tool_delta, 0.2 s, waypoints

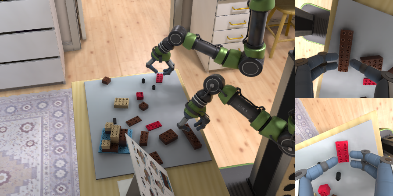R 64 1161 1414, 0 100 0, 100 0 -9, 24, tips 0 -21 129, 12 20 130, -12 20 130. L 185 1144 1030, 0 100 0, -92 0 -38, 24, tips 0 21 130, 12 -19 130, -12 -20 131. Base. Camera 1200, 0 68 73, 100 0 0

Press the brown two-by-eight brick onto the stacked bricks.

R500500500500500500501t500501500i500500500m500500500 L500499505500500500499t500500500i500500500m500500500 B500500500
